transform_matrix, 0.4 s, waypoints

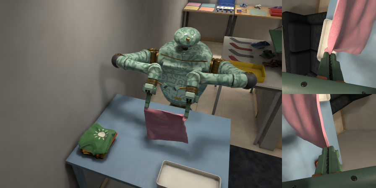R 569 -108 300, 66 0 -75, 75 0 66, 3. L 569 120 299, 66 0 -75, -75 -1 -66, 3. Base. Camera 1433 199 1072, -74 -29 -60, -36 93 -2
right matrix: -0.002 0.753 0.658 0.569 1.000 0.001 0.001 -0.108 0.000 0.658 -0.753 0.300; gripper: 0.003
left matrix: 0.010 -0.754 0.656 0.569 -1.000 -0.010 0.004 0.120 0.004 -0.656 -0.755 0.299; gripper: 0.003
base: 0.000 0.000 0.000

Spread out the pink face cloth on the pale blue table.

right matrix: -0.001 0.747 0.664 0.572 1.000 0.003 -0.001 -0.108 -0.003 0.664 -0.747 0.304; gripper: 0.000
left matrix: 0.010 -0.746 0.666 0.570 -1.000 -0.010 0.004 0.119 0.004 -0.666 -0.746 0.302; gripper: 0.000
